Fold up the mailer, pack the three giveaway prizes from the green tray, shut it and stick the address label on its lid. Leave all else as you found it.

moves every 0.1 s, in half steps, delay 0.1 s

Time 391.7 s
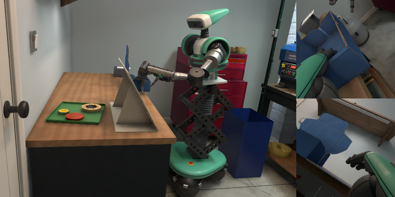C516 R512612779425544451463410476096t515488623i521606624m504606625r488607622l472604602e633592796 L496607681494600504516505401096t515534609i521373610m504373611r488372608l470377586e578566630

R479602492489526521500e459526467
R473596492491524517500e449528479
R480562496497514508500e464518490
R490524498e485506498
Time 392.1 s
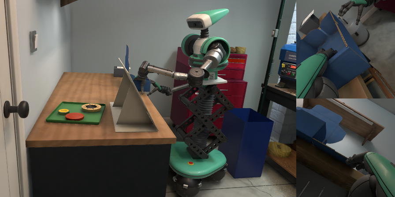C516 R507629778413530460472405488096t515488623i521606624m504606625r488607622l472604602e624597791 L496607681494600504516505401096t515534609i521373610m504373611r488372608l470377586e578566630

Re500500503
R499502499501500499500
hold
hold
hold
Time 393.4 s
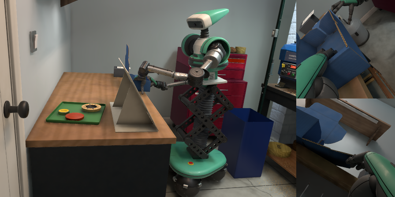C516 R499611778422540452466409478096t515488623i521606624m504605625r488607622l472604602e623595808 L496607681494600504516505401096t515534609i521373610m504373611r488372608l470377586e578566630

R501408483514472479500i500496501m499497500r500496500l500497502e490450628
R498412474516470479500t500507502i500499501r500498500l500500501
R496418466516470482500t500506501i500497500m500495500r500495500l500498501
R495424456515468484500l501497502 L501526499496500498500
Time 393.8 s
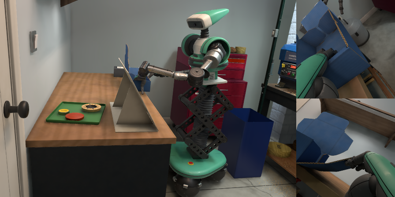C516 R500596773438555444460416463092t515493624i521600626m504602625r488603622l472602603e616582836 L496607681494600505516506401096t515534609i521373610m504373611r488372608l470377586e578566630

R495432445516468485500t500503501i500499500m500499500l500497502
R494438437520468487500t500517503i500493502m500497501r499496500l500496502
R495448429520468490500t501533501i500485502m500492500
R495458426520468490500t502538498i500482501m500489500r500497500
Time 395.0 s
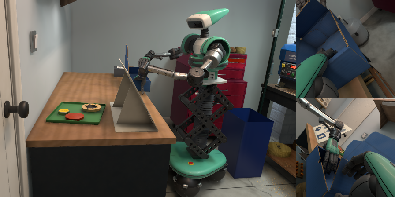C516 R499583739486584448490447416051t515514624i521580625m504580625r487581622l472583610e562560848 L496607682494600504516505401096t515534609i521373610m504373611r488372608l470377586e578566631

R486532464521468502500t500493500i501516500m500507500r500506500l500508499
R486538470524470505500m500502500r500501500l500501500
R486542475527472505500t500503500i500505500m500499500r500500499l500501500
R487546482529478508500i499495500m500495500r500495500l500499499
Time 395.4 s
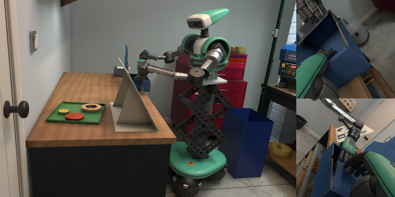C516 R497591734493592461510462408067t515507624i522594625m504585625r487585621l473586610e551565836 L496607681494600504516505401096t515534609i521373610m504373611r488372608l470377586e578566630

R491550487532484511500t500502500r500495500l500501499
R492546494531492510500i500493500m500499500l500500499
R494534500527498505500i500493500m500502500r500495500
R494528505524502502500i500494500r500495500
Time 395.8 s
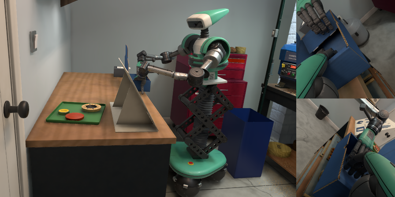C516 R496598734490597479517480403061t515508624i521586625m504584625r487580622l474583611e545565831 L496607681494600504516505401096t515534609i521373610m504373611r488372608l470377586e578566630

R497524508521504502500i500498500r500495500l499505498
R495520513520504504500t500508500i500496500m500498500r500501500l499508498
R494518514517504504500t500509500m500497500r500501500
R492514515513502502500t500508500i500496500m500497500r500499500
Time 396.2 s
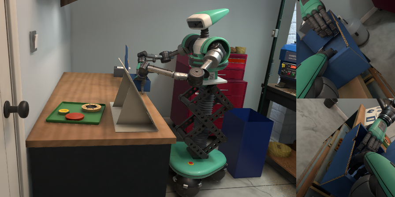C516 R495602737487599492515494401053t515515624i521583625m504582625r487578622l473588609e544563830 L496607681494600504516505401096t515534609i521373610m504373611r488372608l470377586e578566630

R494512517511502500500t500506500i500495500m500496500r500499500
R494508514508502500500t500504500i500495500m500496500
R495504507t500504500i500495500m500496500r500499500
R496500504t500504499i500494500m500496500
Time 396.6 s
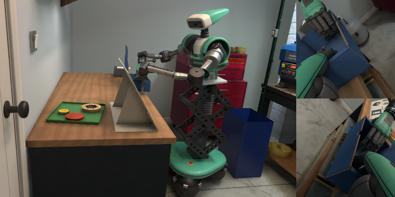C516 R495603740486599498514500401043t515521624i521579625m504579625r487577622l473591609e543562831 L496607681494600504516505401096t515534609i521373610m504373611r488372608l470377586e578566631

R497500503t500505499i500494500m500496500r500499500
Rt500506499i500493500m500495500r500499500
R497502503t500506499i499492499m500495499r500498500
Rt500506499i499492499m500494499l500499500
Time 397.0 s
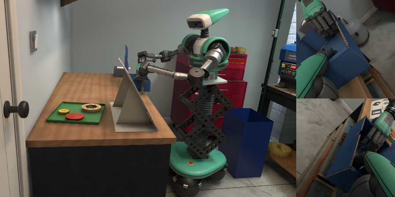C516 R495603740486599498514500401035t516527623i521577626m504577626r487576622l473591609e544562831 L496607681494600504516505401096t515534609i521373610m504373611r488372608l470377586e578566631

R497500503t500506499i500491499m500493499r500498500
R496498501t500506499i500491499r500498500
Rt501506499i500490499m500493499r500498500l500498501
R496498504t501506498i500489498m500493498r500498500
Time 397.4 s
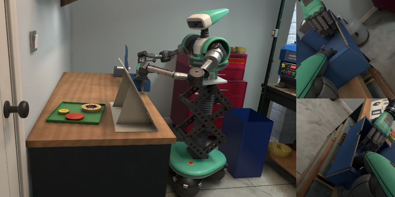C516 R495603740486599498514500401025t516534622i521574626m504574626r487574622l472589609e544562831 L496607681494600504516505401096t515534609i521373610m504373611r488372608l470377586e578566630

Rt501507498i500488498m500492498r500497499
Rt501508498i499487498m500492498l500501500
R496500504t501508498i499486497m500491498
Rt501509497r500498500
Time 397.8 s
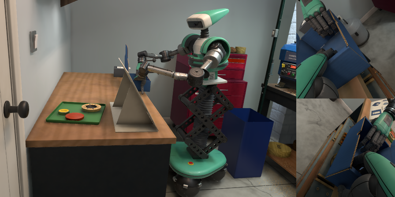C516 R495603740486599498514500401023t516535622i521573626m504573626r487572621l473588610e544562831 L496607681494600504516505401096t515534609i521373610m504373611r488372608l470377586e578566630

Rt501511497i500486497
Rt501512496i500486497m501491498
Rt501514495i500484496m501490497r500498500
Rt501515494i499483496m501489497r500497500
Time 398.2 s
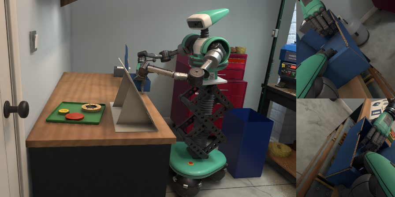C516 R495603740486599498514500401020t516536622i521571625m504571625r487571621l473588610e544562831 L496607681494600504516505401096t515534609i521373610m504373611r488372608l470377586e578566631

Rt501515494
Rt501516494i499485496m500491498r500497499
R496498501t502517493i500485496m500492498r500497499
R496498501500498500500t502518493i500485496m500492498
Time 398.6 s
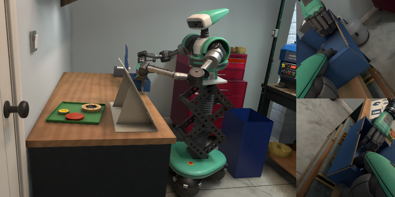C516 R494603741486599498514500401011t516539621i521565625m504566625r487567621l473588610e544562831 L496607681494600504516505401096t515534609i521373610m504373611r488372608l470377586e578566630

R496496501t502519492m500492498r500498500
R496496501t502519492i499486496m500492498r500498500
R494496500t502519491i499486496m500493498
R496498498500498500500t502519491m500493498r500498500
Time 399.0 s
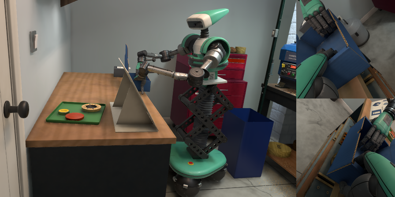C516 R494602742486599498515500401004t516543620i521562625m504562624r488565620l473588610e544562831 L496607681494600505516506401096t515534609i521373610m504373611r488372608l470377586e578566630

Rt502521490i499485495m500492497r500498500
Rt502522489i499484494m500491497r500498500
Rt502524488i499483494r500498500
Rt503524487i499482493m501490496r500497500
Rt503525486
R496502498t502522489i499483494m501490497
R496506498t501516493i499487495m500493497
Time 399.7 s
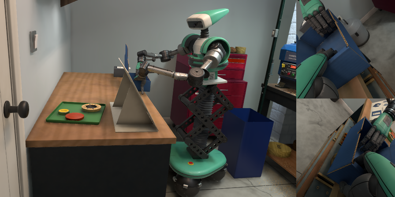C516 R494602741486599498516500401004t516543621i521561625m504562625r488563621l472588610e544562831 L496607681494600505516506401096t515534609i521373610m504373611r488372608l470377586e578566630

R496512498t500511496i499490497m500494498
R497516500t500509497i500492497m500495498r500499500
R497516500t500507498i500493498m500496499
R497516500t499502499i500496499m500498499r500501500l500502499
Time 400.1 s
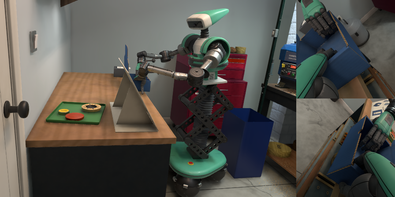C516 R494604741486599497516500401005t516541622i521561625m504561625r488562621l472588610e544562831 L496607682494600504516505401096t515534609i521373610m504373611r488372608l470377586e578566631

R497518500r501500500
R497518500t500506498r500499500
hold
R499512501m500498500
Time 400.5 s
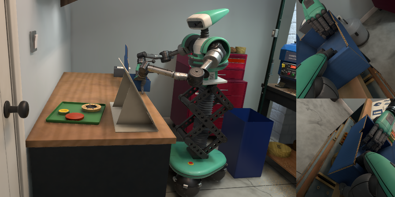C516 R494605741486599497516499401006t515540622i521560625m504561625r488562621l473587610e544563831 L496607682494600504516505401096t515534609i521373610m504373611r488372608l470377586e578566631

Rt501506498
hold
Rt502510496i500495498m500497499r500499500 L502518496
R497510500t503519492i500490497m500495498r500498499l499503499 L502496496
R499508501t504521491i499489497m500494498 L500472494
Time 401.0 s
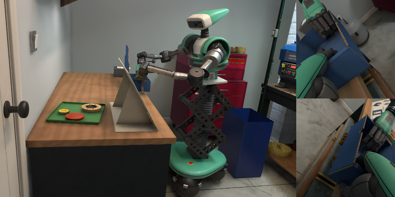C516 R494605741486599497516499401005t515541622i521560625m504561625r488562621l473587610e544563831 L496607681495600503516504401096t515534609i521373610m504373611r488372608l470377586e578565630

R499504501501500499500r500498499 L499448496
R499502501i499489496 L501432499t500496504i500505504m500504503r500505504l501503503e495472486
R500500500 L509426498497496503500t500490507i500510508m500509507r500510508l502508508
R494500500t503520490i500487495m501493497 L516420491496492504500t500488508i500513509m500511509r500513509l502510509
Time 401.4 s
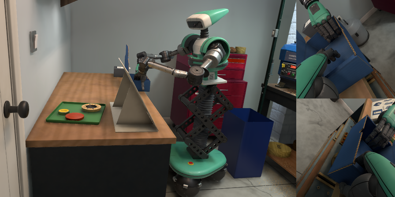C516 R493605741487599497516500401004t515542622i521560625m504561625r488561621l473586610e544563831 L496596681494600503516504401096t515532611i521375612m504375612r488375610l471379588e577561627

R475500496500498500500t503520491i500488496 L525416483494486505500t500491506i500513509m500511509r500513508l501509508
R455500490500496500500t502513495i500492498m500495499r500499500l500503499e474496469 L521424478495482507500i500512507m500512507r500512507l500510508
R445498488t502515493i499491497m500495498 L498448477498480507500t500497502i500506504m500506504r500505503l500506505
R444500489501496501500t503518492i499489497m500494498 L470472479500484506500t500497502i500505503m500506503r500504502l500505504
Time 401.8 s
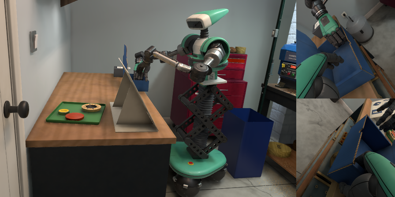C516 R486604740487599497518500402005t515541622i521560625m504561626r487562621l473587610e540562826 L500579677489599498528501404096t515520619i521392623m504390624r488391621l472392600e582555622

R444502489t503521490i499488496m500493497r500497499 L453486481500486503500t500495503l500503502
R444500489500496500500 L447492484501488501500t500497502m500501500
R442498490t504522489 L445496485501490501500t500493501i500505502m500504501
R451500491500498503500 L451498488500494503500t500498501i500500501m500501500
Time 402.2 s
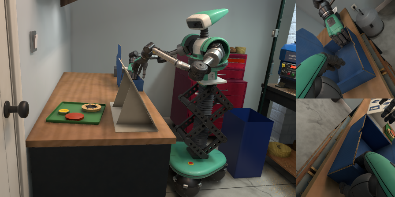C516 R475605738487599497520500402004t515541622i521560625m504561626r487562621l473587610e534562816 L491577673488599498536503407096t515516621i521394624m504392625r488393621l472395602e576554625

R473500495500498503500 L472500493499496501500t500493502i500501500m500501500
R493500498 Lt500501500i500498499m500499500r500499500l500499500
Rt503520490 Lt500499500r500500501l500500501
Rt502514494i499491497m501495498r500499500 Lt500502500
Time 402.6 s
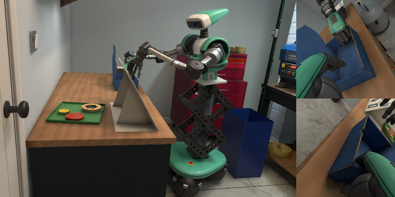C516 R470605737487599497522500402004t516542622i521560625m504561625r487561621l473587610e533561813 L485577672487599497538502408096t515511623i521399626m504394625r488392621l472395602e574554627

R500500500 L500500500
Rt502512495i500492497
R500498500t501506498i500496499m500498499l500501500 Ll500501501
R500496500t500500499i501500500m499500500r500500499l500501500
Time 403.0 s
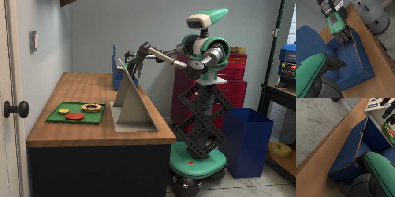C516 R470605737486599497521500402005t516541622i521561625m504561626r487561621l473587610e533561813 L485577672487599497538502408096t515513623i521399626m504393625r488393622l472396602e574554627

R500494500t500499500i500501500m499501500r500501500 Ll500500501
R500494500t500499500i500502500m500502500r500502500l500502499 Ll500499500
R503494500t500499500i499502500m500503500r500503500
R501494501t500497500i500504500m500504500r500505500l500504499
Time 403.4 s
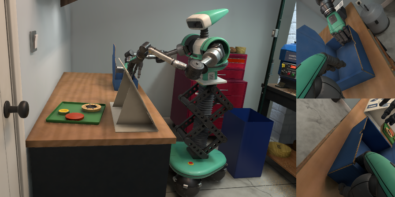C516 R470604737486599497521500402009t516539623i521563626m504563626r487562621l472588610e532561813 L485577672487599497538502408096t515513623i521399626m504393625r488393622l472396603e574554627

R496492501500500494500t500487501i500509500m500509500r500507500l500507497
R489492502498500486500t500481502i500513500m500513500r500513501l499512495
R483494502498500486500t500478502i500516500m500516500r500515501l499517491
R479498503498500489500t500479501i500517500m500517500r500519500l499521488
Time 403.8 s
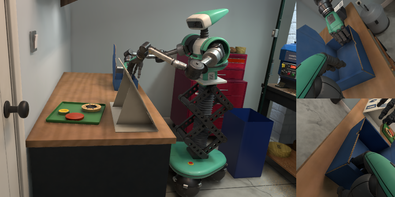C516 R469602737492600496521498402035t515524624i521574626m504574626r487573622l473593608e531559810 L485577672487599497538502408096t515513623i521399626m504393625r488393622l472396602e574554627

R477502502t500480500i500517500m500517500r500519500l499521486
R476506500t500480500i500517500m500517500r500518499l498519485
R479514500t500481499i500514500m500517500r500519500l497515485
R483518499t500482496i500517496m500518497r500519497
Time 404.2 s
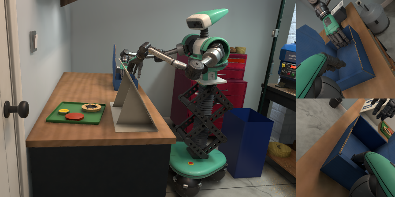C516 R464604738496600495521496402088t515495625i521599626m503598626r487600622l471619590e528558804 L485577672487599497538502408096t515513623i521399626m504393625r488393622l472396602e574554627

R489522500t500483493i500517493m501518494r500518493l499506493
R497526500t500484491i500517490m501515491r500517489
R500528500t498484490i500515489m500514490r500516488
R501528501t500486489i500513490m500513490
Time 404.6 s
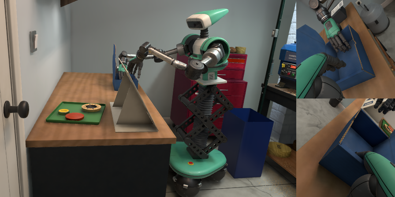C516 R462607737496600495521496402096t515477617i521616618m504617619r487620613l469625584e528559802 L485577672487599497538502408096t515513623i521399626m504393625r488393622l472396602e574554627

R501530501t499490492
R500530503t501496496
hold
Rt501501501
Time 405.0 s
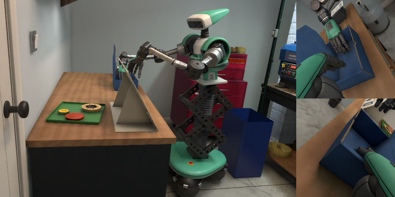C516 R463608737496600494521495402096t515465608i521627610m504628611r487628607l469625583e528559801 L486577672487599497538502408096t515513623i521399626m504393625r488393622l472396602e574554627

R500528506
R500502506
R500466506
R503430503503504500500e496474525
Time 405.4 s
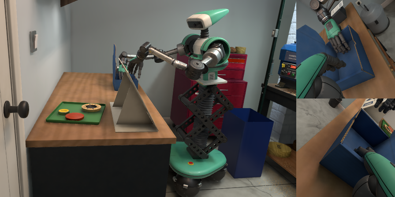C516 R462604737496600495521496402096t515466609i521627610m504628610r487628607l469625583e528558802 L485577672487599497538502408096t515513623i521399626m504393625r488393622l472396602e574554627

R511404503501508501500e498468537
R522410509501518501500 L489500526500502503500
R532422514500530500500t500501501i500499501m500499501r500499501l500499502 L470506562500506503500
R525442515500538497500t500507505i500493505m500493505r500493506l502494507 L455510587499508501500
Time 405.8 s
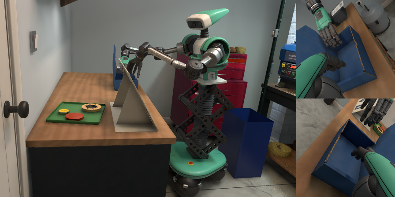C516 R466588739495600497508497400096t515466609i521627610m504628611r487628607l469625584e529554812 L483578677486599497536503407096t515513623i521399626m504393625r488393622l472396602e570554630

R509456513496538496500t500511508i500488509m500488509r500488509l502490511 L452512593499506501500
R494464508490536495500t500511507i500488509m500488509r500487509l502490510 L455518593
R487470507487534495500i500489508m500489508r500487508l501490509 L461522590499500501500e455494557
R486476508483534494500t500504502i500489506m500489506r500490506l501489509 L471542572
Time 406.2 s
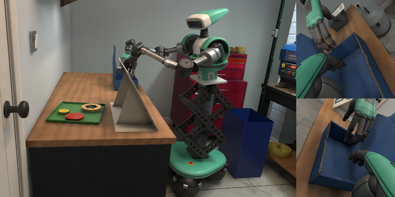C516 R466579741496600491479491403096t515479618i521612621m504613622r487612619l472612597e532553820 L472582699486599496534501406096t515513623i521399626m504393625r488393622l472396602e559554643

R486480508480534493500t500503502i500493504m500495503r500496503l500494505 L481566547499500501500
R484488509482534492500t500503502i500495502m500495502r500497502l500496503 L492590524
R484494509483532491500t500506504r500498501l500497502 L497596508
R484498518485530487500t500502501m500499500 L500582500
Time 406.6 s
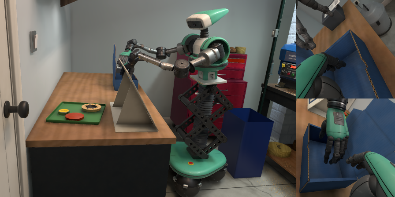C516 R463577742498598480458481411096t515483620i521606624m504607625r487608621l472606601e535555824 L470598703486599496533501406096t515513623i521398626m504393625r488393622l472396602e558559649

R486500523487530482500t500514503i500492503m500494502 L501552499
R486500532485528478500t500502501i500501500m500500501e510496520 L501532501
R487502533486526475500 L501526501
R487502533487524474500t500497500i500504499 L500522500
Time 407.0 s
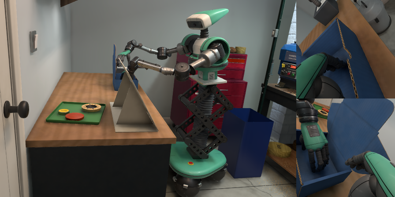C516 R461577748508595469438480424096t515487623i521605625m504606626r487607622l472604602e537555828 L470605703485599497534502406096t514513623i520399626m504394625r488393622l472396602e559563650

R486504532487524474500 Li501494498
R483506529486524472500 Lt501499501i501493498
R480504526487524474500
R481504518487526477500 Lt502498501i501495498m501499501
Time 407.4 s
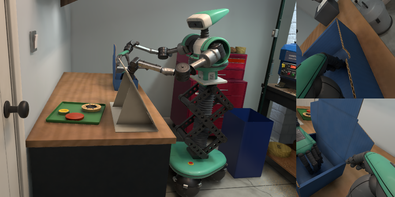C516 R458577753519589458423487438096t515488623i521606624m504606626r487607622l472604602e538555829 L470606703484599497534503406096t514514622i521393624m503395625r488393622l472396602e560563650

R478506509488528478500 Lt502497501
R469506501487530480500 Li500501500
R456506497488530481500 Lt502496501i500502501m501498501
R444508492489532483500 L501520499i500502501
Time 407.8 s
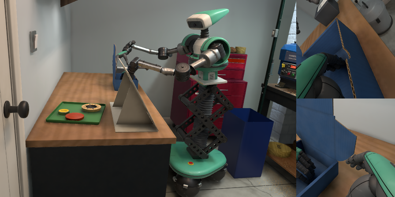C516 R453577754521581446410494456096t515488623i521606624m504606626r487607622l472604602e538556828 L470606703484599497534503406096t515514622i521393623m504394625r488393622l472396602e560563650

R437510490489532483500 Lm501498501
R452506492492524488500 L501520499496500496500t501496502
R476504498 Lt502496502m501498501
Lt503496502
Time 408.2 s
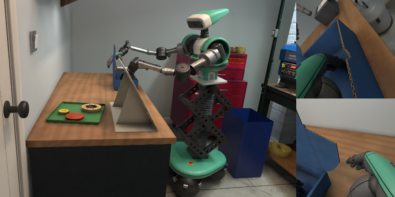C516 R444578752518576438404500472096t515488623i521606624m504606626r487607622l472604602e534556822 L470605703484599497534503406096t515513623i521393624m504394625r488393622l472396602e560563649

hold
R497502497 Lt503496501i500501500
R504502480
R515502454
R533502456 Lt503495502
